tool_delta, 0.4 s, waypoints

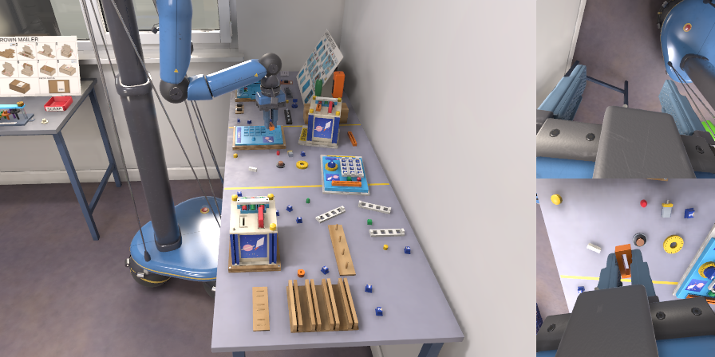R 8 688 1245, 0 100 1, 95 -1 32, 17. L -447 653 1873, 0 100 0, 30 0 -95, 94. Base. Camera 846, 0 60 80, 100 0 0

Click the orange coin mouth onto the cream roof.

R355462477500498509483 L500500500 B500500500
